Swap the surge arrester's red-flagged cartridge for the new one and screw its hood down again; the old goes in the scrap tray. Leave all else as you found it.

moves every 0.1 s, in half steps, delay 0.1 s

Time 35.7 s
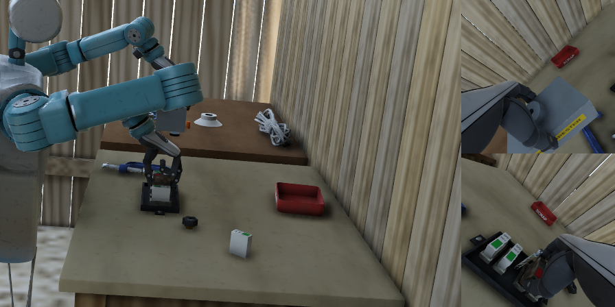C515 R471643709499600500600501509025t515519624i514574625m506544564e479571645 L468610786500600500400500491075t515498625i521408626m505407625e381590809

R506418502499498496500e482450483
R526410505500496494500e482452475
R547412510500496492500e487464472
R570430516501494490500
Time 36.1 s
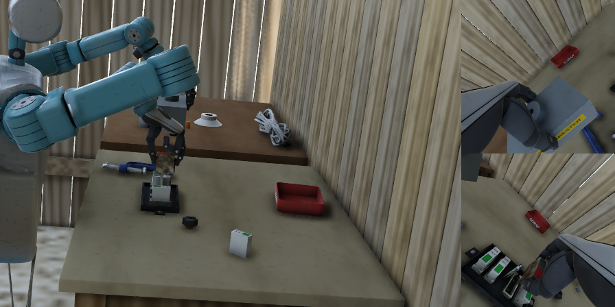C515 R473627709502600500599498510025t515519624i514574625m506545563e476562641 L468610786500600500400500491075t515498625i521408626m505407625e381590809

R588450521503494490500
R600470522503494490500
R604482523501494490500
R605494524501494488500
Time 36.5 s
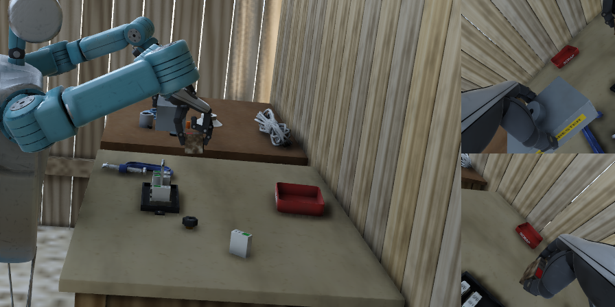C515 R491615713509600501599491514025t515519624i514574625m506545563e475561637 L468610786500600500400500491075t515498625i521408626m505407625e381590809

R605502524503494488500
R605508524503494488500
R603514525503494488500
R603522525503494488500
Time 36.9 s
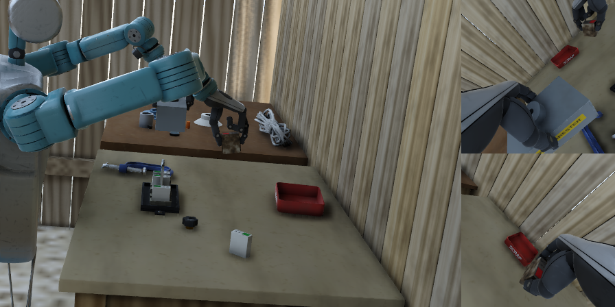C515 R514615718516599503597484518025t515519624i514574625m506545563e478566639 L468610786500600500400500491075t515498625i521408626m505407625e381590809

R603526525503494488500 Lt503465496i499522499
R601532525503494488500
R597538524503492488500t502535488
R595544523505492489500
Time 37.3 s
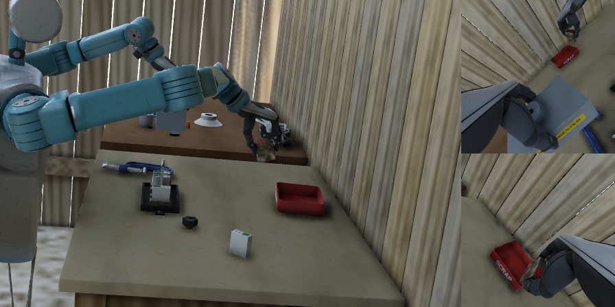C515 R536620723523597505595477522025t515519624i514574625m506545563e480574645 L468610786500600500400500491075t516498625i521408626m505407625e381590809

R591550522505494489500
R572554519503496488500
R550552515503496490500
R529542510
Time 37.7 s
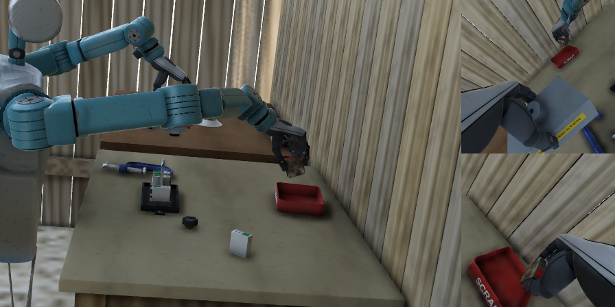C515 R555629727529595508592470526025t514519624i514574625m506545563e479585655 L468610786500600500400500491075t516497625i521408626m505407625e381590809

R513532505503498497500
R503518505503498497500
hold
hold
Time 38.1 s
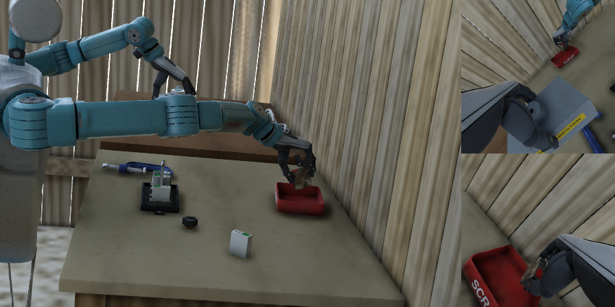C515 R559636729532594510590466527025t514519624i514574625m506545563e479590658 L468610786500600500400500491075t516497625i521408626m505407625e381590809

R498522499
R500544500
R500548500 Lt501465497
R500534500
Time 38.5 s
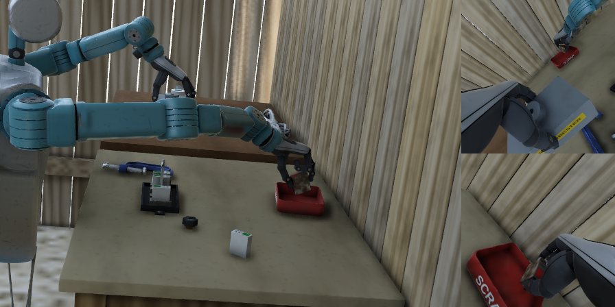C515 R559641729532594510590466527025t514519624i514574625m506545563e479593658 L468610786500600500400500491075t516497625i521408626m505407625e381590809

R498524499
R500516500
hold
hold
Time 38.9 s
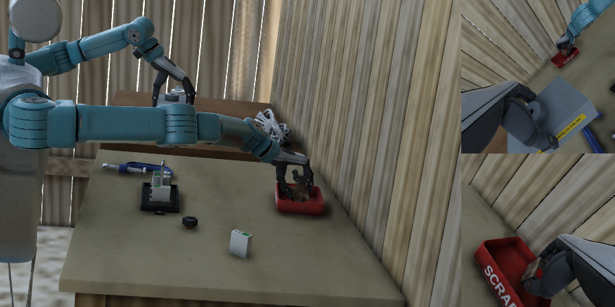C515 R559647729532594510590466527025t514519624i514574625m506545563e479596659 L468610786500600500400500491075t516498625i521408626m505408625e381590809

R500500500
hold
Rt502527493i504472492
Rt500509499i501490499
R498500499500502500500t500499500i500501500
Rt500499500i500501500
Rt500499500i500502500
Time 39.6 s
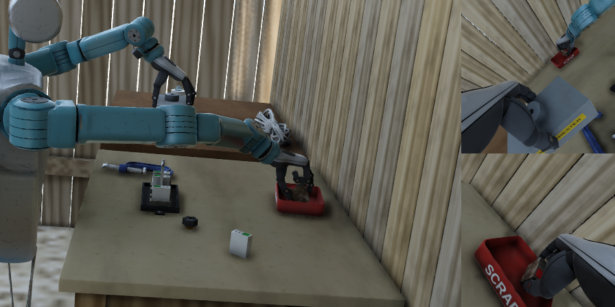C515 R559647729532594510590466526027t514517624i514575625m506545563e479596659 L468610786500600500400500491075t516498625i521408626m505408625e381590809

Rt500499500i500502500
Rt500494500i500505500m500500502
Rt501489500i501511500m500499505
R500496500t501486500i501515500m500500506
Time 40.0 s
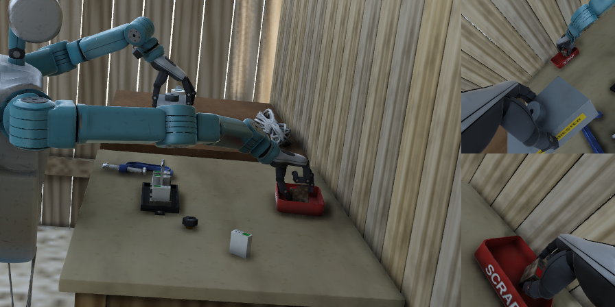C515 R559647729532594510590466526032t514515624i514579625m506545564e479596659 L468610786500600500400500491075t516498625i521408626m505408625e381590809

R500478500t501485500i501516500m500500506
R499458498m500500506
R492442481499506502500i500504500
R484436459498514506500t500498500m500499503
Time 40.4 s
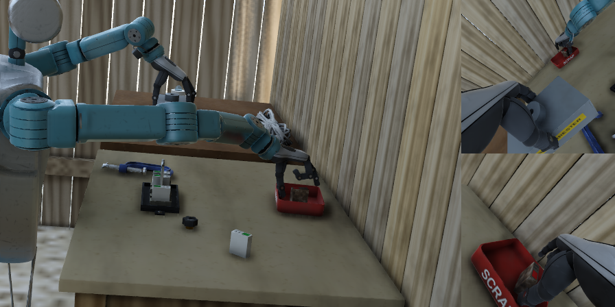C515 R559643729532594510590466526058t515498624i515597625m506544571e479594659 L468610786500600500400500491075t516498625i521408626m505408625e381590809

R471452430497522510500
R461476411497526510500e513450421
R458494400497526512500e509458418
R457500398499528512500
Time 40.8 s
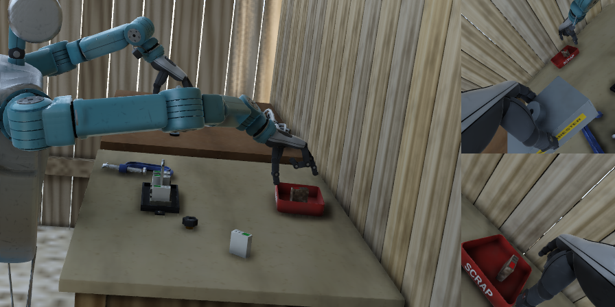C515 R553633715529596504595471513059t515496624i515598625m506543574e482583645 L468610786500600500400500491075t516498625i521408626m505408625e381590809

R457504396499528512500
R457504396499528512500
R457506396500528515500
R457508398501528513500
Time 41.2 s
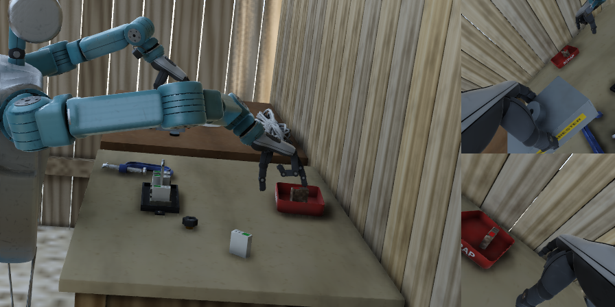C515 R544633693522598499597478494059t515496624i515598626m506543574e482578628 L468610786500600500400500491075t516498625i521408626m505408625e381590809

R459510398501528513500
R459512398501528513500
R459512396501528513500
R457514396503528513500
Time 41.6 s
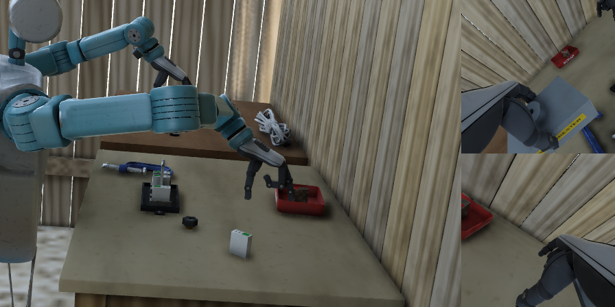C515 R535635672513599497596487474059t515496624i515598626m506543574e479577611 L468610786500600500400500491075t516498625i521408626m505408625e381590809

R457514396503530511500
R459514398503528511500e466510427
R465512412503524511500 Lt500465496i500522500m500512499
R471510430502520509500
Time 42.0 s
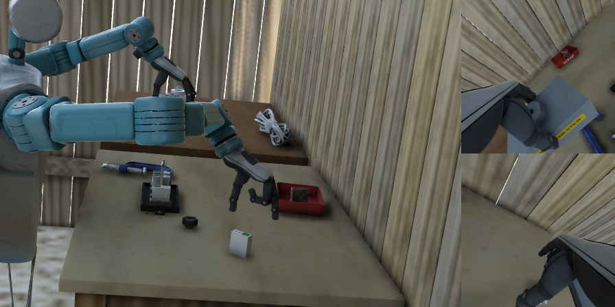C515 R525637650505600498589495455059t515496624i515598626m506543574e473580595 L468610786500600500400500491075t516498625i521408626m505408625e381590809

R480506451501514504500
R486504467501508504500
R494502484
hold
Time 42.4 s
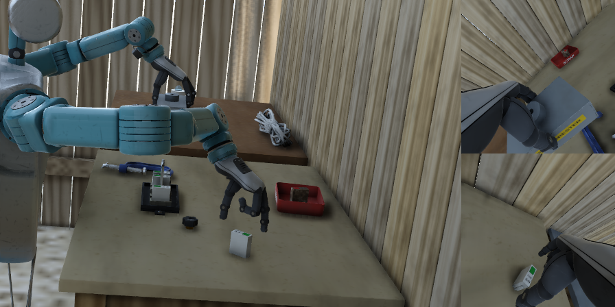C515 R520639639500600500584500446059t515496624i515598626m506543574e468582586 L468610786500600500400500491075t514497625i522408626m504407625e381590809

R500500500
Lt503466496
R500504500500502500500t500503500i500498500
R500526500t500508500i500492500
R500546500500504500500t500512500i500489500
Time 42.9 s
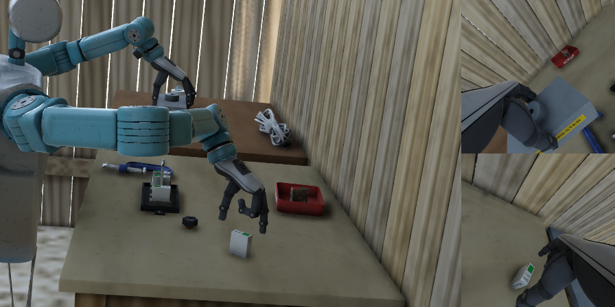C515 R520639638500600500583500445058t515497624i515597626m506543574e468582586 L468610786500600500400500491075t515497625i522408626m504407625e381590809

R500550500501506498500t500511500i500489500
R500542500t500511500i500489500
R500524500t500511500i500489500
R500508500500500500500t500510500i500489500
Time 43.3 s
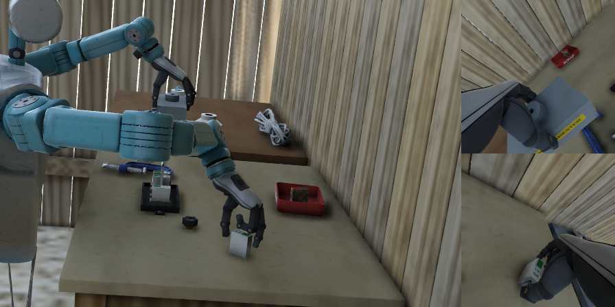C515 R520649638500600500582500442038t515510625i515583626m506543574e470585587 L468610786500600500400500491075t515497625i522408626m504407625e381590809

Rt500509500i500488500
Rt500501500i500496500
Rt501501499i501496499m500500499 L500500500
Rt501506499i501492498m500500497
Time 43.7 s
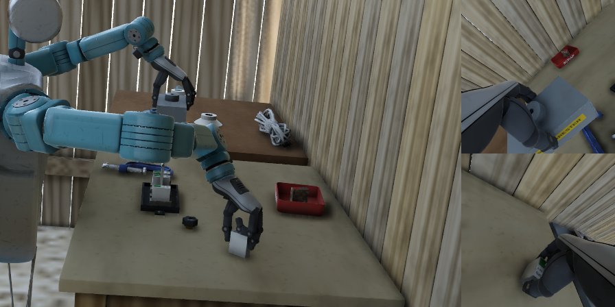C515 R520650638500600500582500442028t515516625i515575626m506543574e470586587 L468610786500600500400500491075t515497625i522408626m504407625e381590809

Rt501511499i501490498
Rm500500497
R500496500t501513498i501489498m500500497
R499480502500504500500m500500497
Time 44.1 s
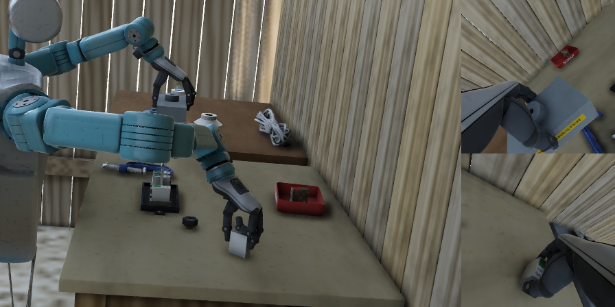C515 R520650638500600500582500442027t515516625i515573625m506543571e470586587 L468610786500600500400500491075t515497625i522408626m504407625e381590809

R497462505500512500500m500500497
R483454525500532500500t500511498i501488498m500500497e521470539
R467454545500552500500e533462573
R457460561500564500500t500512498m500500497e540464593 Lt503466497m499513499
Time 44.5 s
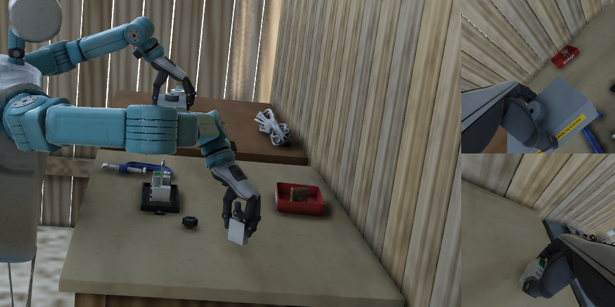C515 R518642641500600500571500430027t515516624i515573625m506543567e471582590 L468609786500600500400500491075t515497625i522408626m504407625e381590809

R456470567499566502500e532456599
R453474568499566502500e521442609
R451476568498566499500m500501498e509440608
R451480568498566499500e506462597
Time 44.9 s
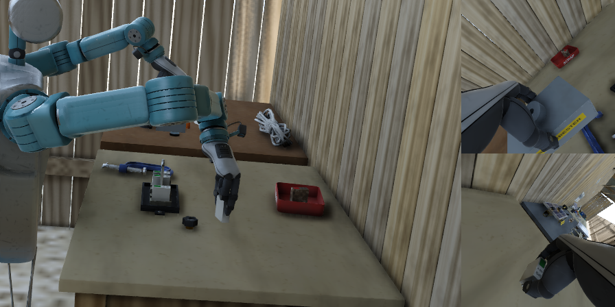C515 R508636655500600500530500405027t515516624i515573625m506543564e478572611 L468610786500600500400500491075t516498625i521408626m504408625e381590809

R453482568500566500500e499470591
R453486568501566502500e497480584
R451486568502566501500
R451486568500566500500
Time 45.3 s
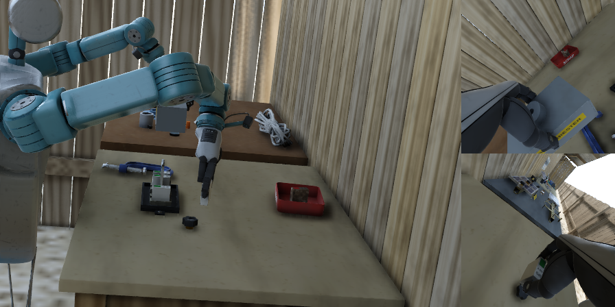C515 R498632670500600500482500402027t515516624i515573625m506544563e478565630 L468610786500600500400500491075t516498625i521408626m504408625e381590809

R451488568499566502500
R451492570501566502500
R451494570502566501500
R451496568500566500500
